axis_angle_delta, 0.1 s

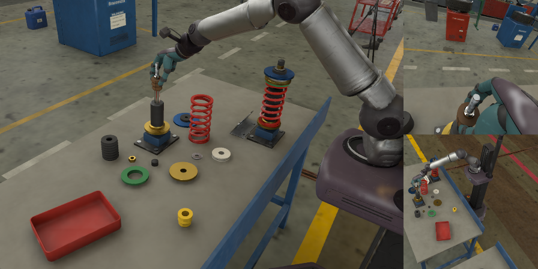R 753 7 997, 18 33 -93, 88 -47 0, 33, tips 15 22 124, 24 70 125, 6 70 125, -10 42 56, -22 42 51. Base. Camera 65 869 1502, 42 -72 -55, -84 -54 7

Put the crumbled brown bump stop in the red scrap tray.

position: -0.1 0.1 5.4; rotation: -0.06 0.80 0.60 0.1; gripper: 1.8; thumb: 0.1 1.4 -0.3; index: -0.2 -0.7 -0.2; middle: -0.1 -0.8 -0.2; ring: 0.0 0.0 0.0; little: 0.0 0.0 0.0
base: 0.0 0.0 0.0
